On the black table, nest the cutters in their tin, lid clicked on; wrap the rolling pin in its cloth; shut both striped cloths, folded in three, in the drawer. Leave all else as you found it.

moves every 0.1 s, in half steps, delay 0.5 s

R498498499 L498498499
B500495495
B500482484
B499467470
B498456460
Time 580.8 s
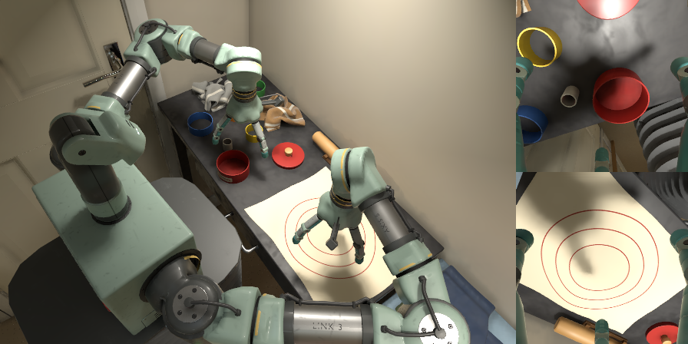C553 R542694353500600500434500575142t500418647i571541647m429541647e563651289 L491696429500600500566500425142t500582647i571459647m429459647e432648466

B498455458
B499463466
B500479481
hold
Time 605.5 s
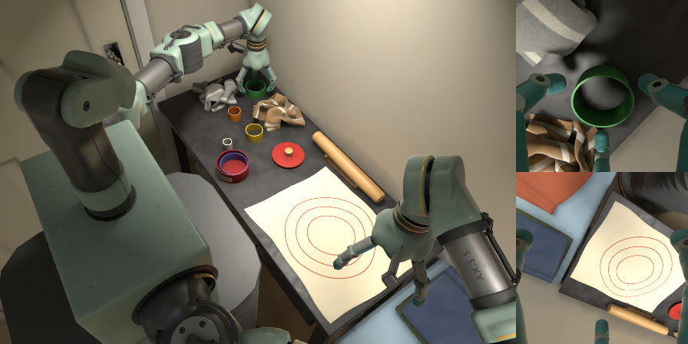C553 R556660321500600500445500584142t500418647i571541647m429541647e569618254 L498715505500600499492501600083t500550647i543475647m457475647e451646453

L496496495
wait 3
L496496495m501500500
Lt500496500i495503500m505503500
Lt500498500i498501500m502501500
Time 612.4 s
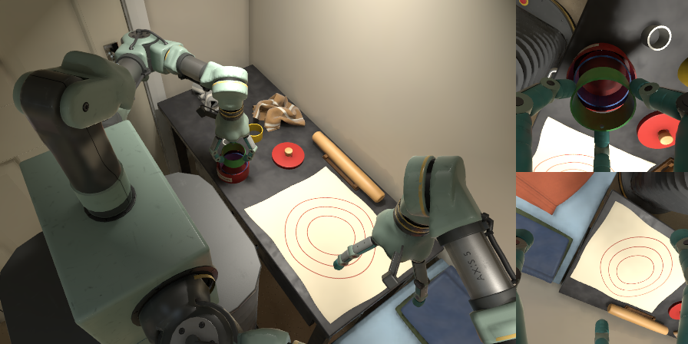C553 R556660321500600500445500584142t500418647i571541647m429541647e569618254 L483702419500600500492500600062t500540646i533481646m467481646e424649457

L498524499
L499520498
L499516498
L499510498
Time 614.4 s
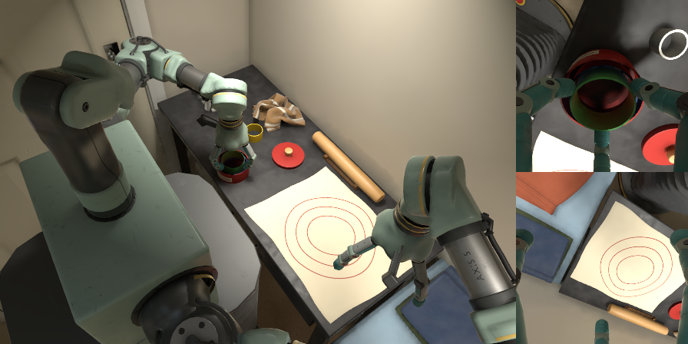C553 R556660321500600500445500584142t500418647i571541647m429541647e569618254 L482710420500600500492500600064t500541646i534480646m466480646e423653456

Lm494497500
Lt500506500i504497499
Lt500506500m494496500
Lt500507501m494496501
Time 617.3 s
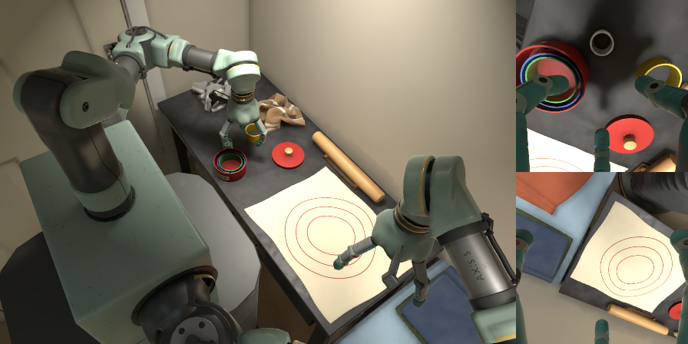C553 R556660321500600500445500584142t500418647i571541647m429541647e569618254 L490704438499600499492501600076t500546646i540477647m460477647e423647458

hold
hold
hold
L499502498
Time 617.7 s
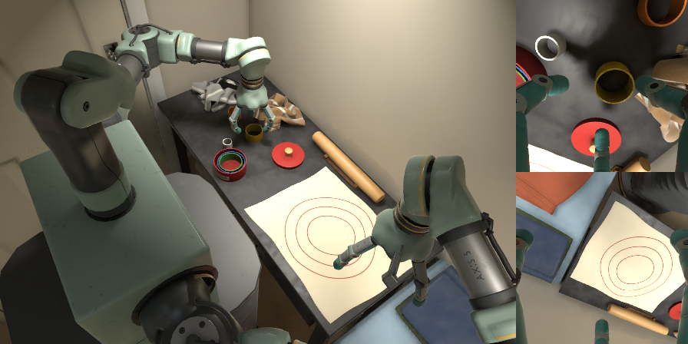C553 R556660321500600500445500584142t500418647i571541647m429541647e569618254 L496705451499600499492501600076t500546646i540477647m460477647e425646458

L501506498
L502516499
L502524499t500499500i499501500m501500500
L502532501t500496500i494503500m506503500
L502536501t500497500i498501500m502501500
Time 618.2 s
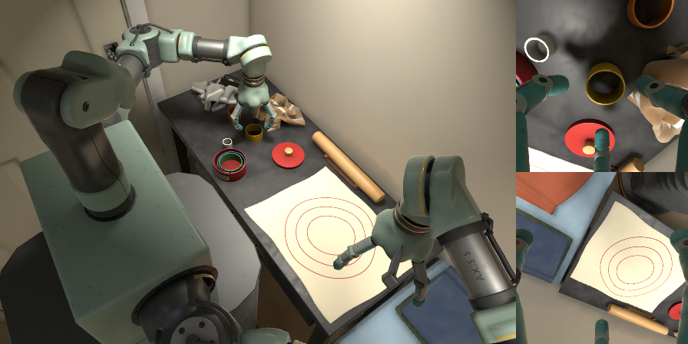C553 R556660321500600500445500584142t500418647i571541647m429541647e569618254 L496705453500600500492500600076t500546646i540477647m460477647e426646458

L500538500t500497500i496502500m504502500
L499536498t500499500i501500500m499500500
L499528498
L499520498i501500500
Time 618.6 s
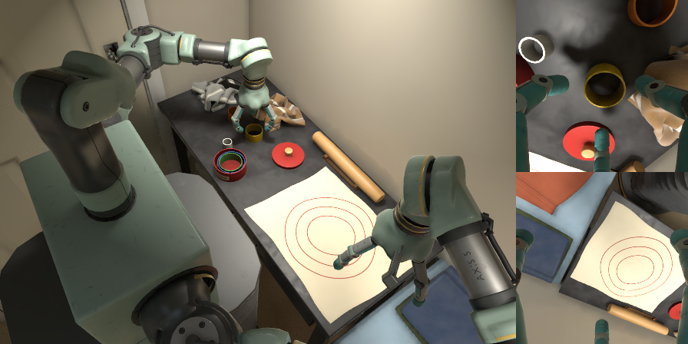C553 R556660321500600500445500584142t500418647i571541647m429541647e569618254 L497708453500600500492500600075t500546646i540477647m461477647e426647458

L499512498
hold
hold
hold
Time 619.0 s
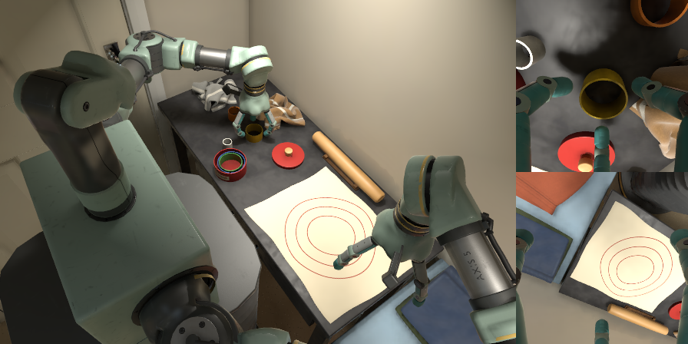C553 R556660321500600500445500584142t500418647i571541647m429541647e569618254 L497713454500600500492500600068t500543646i536479647m464479647e427650457

hold
Lt500498500i497501500m503501500
Lt500495500i493504499m507504499
Lt500499500i498501500m502501500
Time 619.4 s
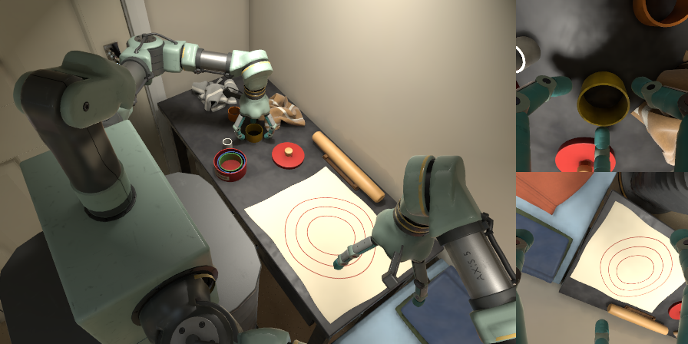C553 R556660321500600500445500584142t500418647i571541647m429541647e569618254 L497716454500600500492500600069t500543646i537479647m463479647e427652457

Lt500499500
Lt500498500i498501500m501501500
Lt500494499i493504499m507504499
Lt500499500i498501500m502501500
Li501499500m499499500
Lt500499500i499500500m501500500
Lt500495499i494504499m506504499
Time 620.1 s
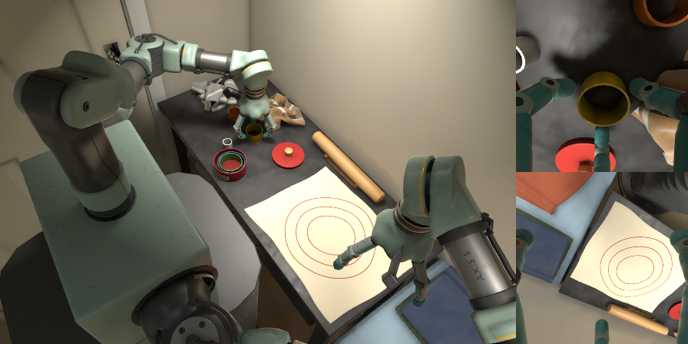C553 R556660321500600500445500584142t500418647i571541647m429541647e569618254 L497716454500600500492500600063t500540646i534481646m466480646e427652457

Lt500499500i499501500m501501500
Lt500496500i495503499m505503499
Lt500493499i492504498m508504498
Lt500492498i490506497m510506497
hold
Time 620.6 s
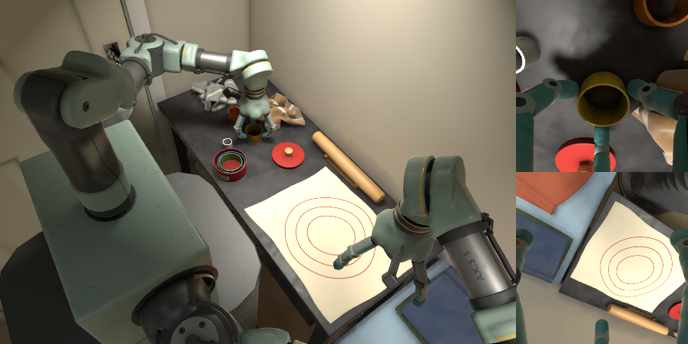C553 R556660321500600500445500584142t500418647i571541647m429541647e569618254 L497716454500600500492500600057t500538646i531482646m469482646e427652457

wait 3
L498492499
L498484499
L498472499
L499462498
L499452498
L498448494
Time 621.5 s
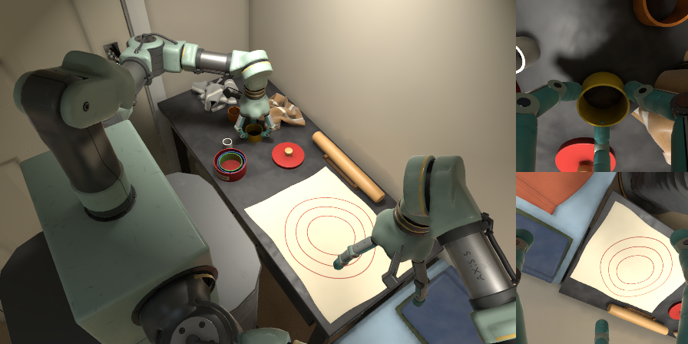C553 R556660321500600500445500584142t500418647i571541647m429541647e569618254 L497716454500600500492500600049t500534646i527484646m472484646e427652457

L494448487
L489452476
L479462458
L471472438
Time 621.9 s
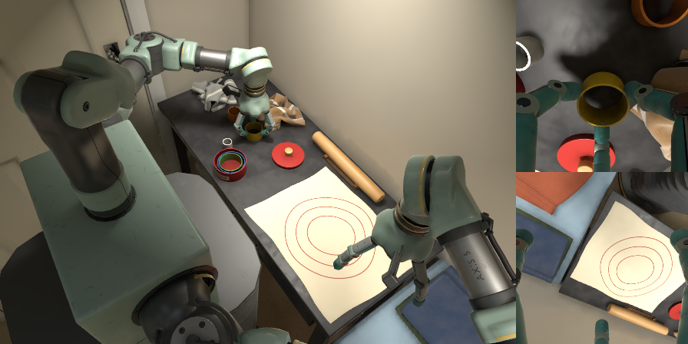C553 R556660321500600500445500584142t500418647i571541647m429541647e569618254 L497713454500600500492500600049t500534646i527484646m472484646e427650457

L461484420
L457490406
L453494399
L453494397
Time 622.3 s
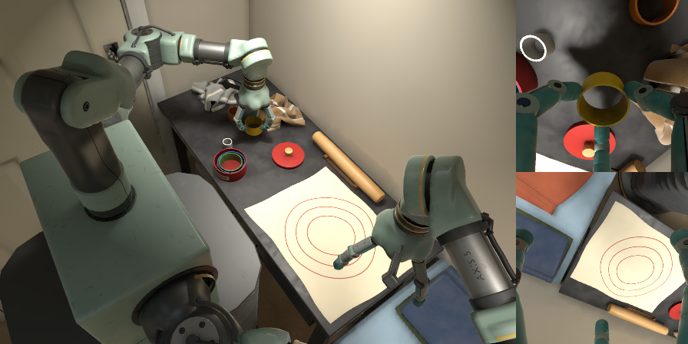C553 R556660321500600500445500584142t500418647i571541647m429541647e569618254 L497706452500600500492500600049t500534646i527484646m472484646e426647458

L454496401
L458496408498502501500
L465496425
L473496443
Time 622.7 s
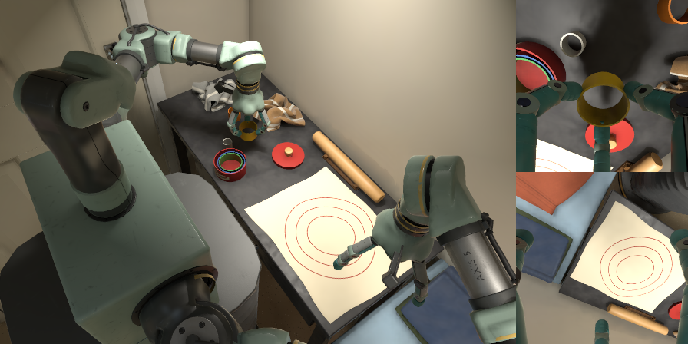C553 R556660321500600500445500584142t500418647i571541647m429541647e569618254 L492703442500600500492500600049t500534646i527484646m472484646e423646458

hold
L490498482
hold
hold
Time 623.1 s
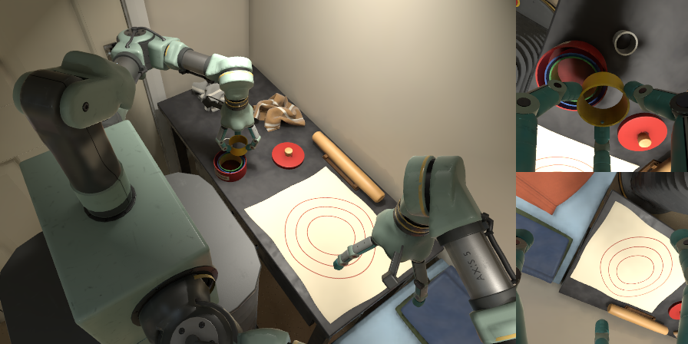C553 R556660321500600500445500584142t500418647i571541647m429541647e569618254 L485702427500600500492500600049t500534646i527484646m472484646e422648458

hold
L496500499
L496502499
L492506502
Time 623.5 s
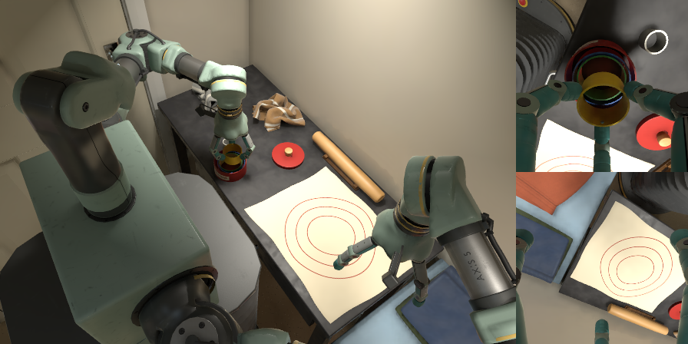C553 R556660321500600500445500584142t500418647i571541647m429541647e569618254 L482702420500600500493500600049t500534646i527484646m472484646e423649457

L490510503
L490514503
L492518502
L494520500
L496522499
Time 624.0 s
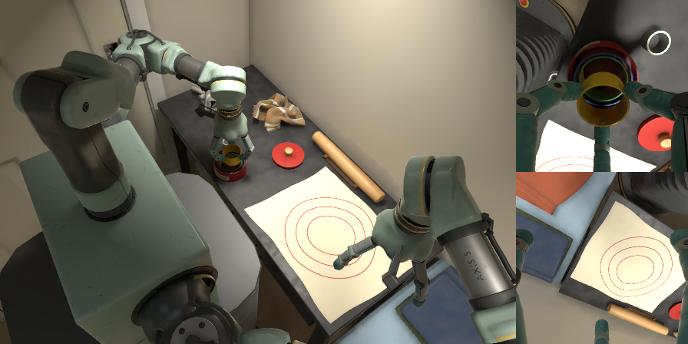C553 R556660321500600500445500584142t500418647i571541647m429541647e569618254 L482702420499600499493501600049t500534646i527484646m472484646e423649457

L498522499
L498520499
L499516498
L498512499
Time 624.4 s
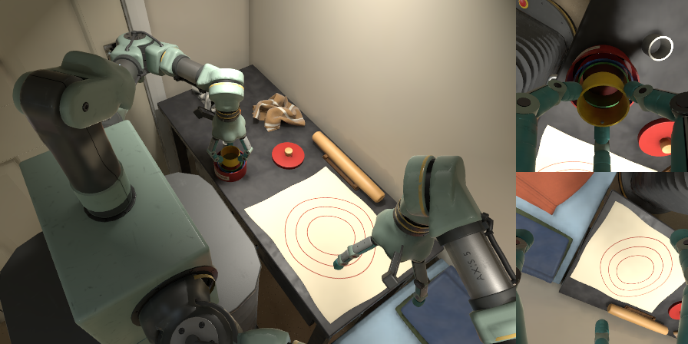C553 R556660321500600500445500584142t500418647i571541647m429541647e569618254 L481705421499600499493501600049t500534646i527484646m472484646e421650457

hold
hold
hold
hold
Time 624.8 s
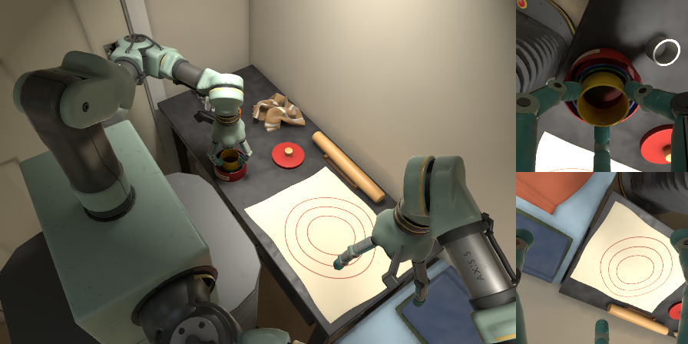C553 R556660321500600500445500584142t500418647i571541647m429541647e569618254 L480709421499600499493501600049t500534646i527484646m472484646e420652457

hold
hold
Lt500495499i493503498m506504498
Lt500498499i498501499m502501499
Lt500501500i501500500m499500500
